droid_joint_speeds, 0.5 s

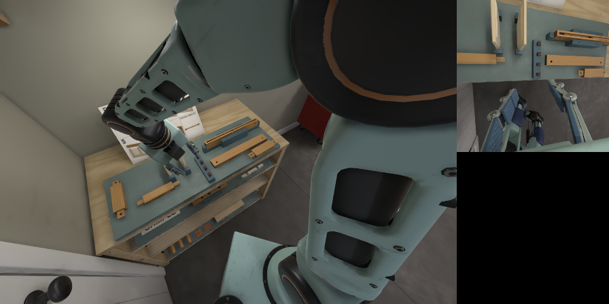R joints -42 16 32 112 -31 58 25, 261 370 1067, 29 -9 -95, 86 -41 30, 67. Torso joints 395. Base. Camera -7 154 1524, 60 16 -79, 26 -97 0

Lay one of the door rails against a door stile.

[-0.17, 0.17, 0.10, 0.21, -0.71, -0.22, -0.74, 0.51, 0.000, 0.000, 0.000, 0.000]
